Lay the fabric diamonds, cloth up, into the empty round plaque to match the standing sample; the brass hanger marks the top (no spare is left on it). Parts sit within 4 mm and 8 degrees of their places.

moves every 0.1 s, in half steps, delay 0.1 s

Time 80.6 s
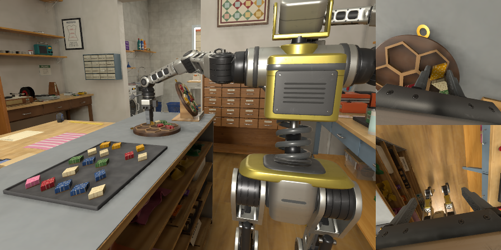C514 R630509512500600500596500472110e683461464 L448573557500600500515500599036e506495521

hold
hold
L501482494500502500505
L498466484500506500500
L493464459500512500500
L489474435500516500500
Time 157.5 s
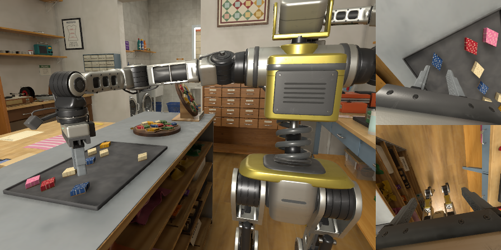C514 R630509512500600500596500472110e683461464 L432567387501600500443500582041e457510454

L498516497
L500508500
hold
L500500500500502500500
hold
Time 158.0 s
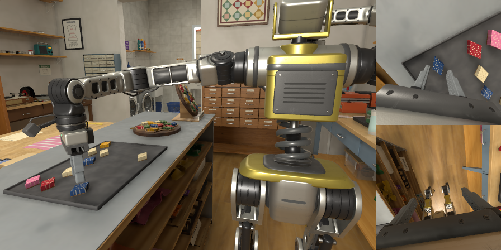C514 R630509512500600500596500472110e683461464 L432569386500600500444500583041e457511454

hold
L503514500500498500500
L503530500500496500500
L503534500
L501528502500500500493
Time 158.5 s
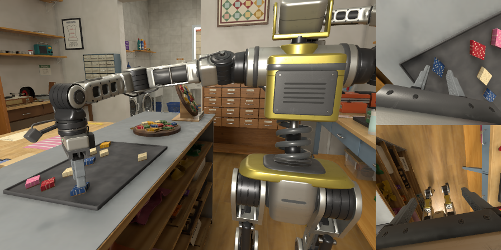C514 R630509512500600500596500472110e683461464 L432574386500600500443500582041e457512453

L500516500
L500508500
hold
hold
L500500500500500500486
